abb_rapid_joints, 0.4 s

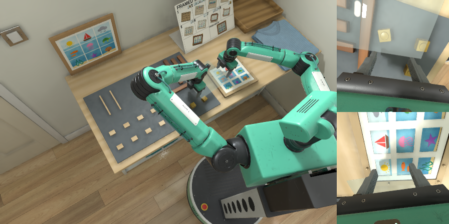R joints 83 13 -84 83 83 -93 133, 614 22 55, 0 1 -100, -90 -45 0, 71. L joints -54 141 39 117 106 -55 -3, 509 228 56, 0 -2 -100, -89 -45 1, 70. Torso joints 554. Base. Camera -107 524 1188, 41 -11 -91, -18 -98 3
T_ROB_R: MoveAbsJ [82.8,12.9,-83.9,83.1,82.7,-92.8,133.2], vmax, fine, tool0;
T_ROB_R: g_MoveTo 70.8;
T_ROB_L: MoveAbsJ [-53.9,140.7,39.3,117.4,106.2,-55.4,-2.9], vmax, fine, tool0;
T_ROB_L: g_MoveTo 69.7;
Set_torso [553.6];
Set_base [0.0,0.0,0.0];

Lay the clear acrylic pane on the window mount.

T_ROB_R: MoveAbsJ [82.7,12.4,-83.6,83.0,83.2,-92.5,133.8], vmax, fine, tool0;
T_ROB_R: g_MoveTo 70.5;
T_ROB_L: MoveAbsJ [-54.0,140.2,39.5,117.5,106.0,-54.6,-3.3], vmax, fine, tool0;
T_ROB_L: g_MoveTo 69.5;
Set_base [-1.0,-85.6,-6.9];
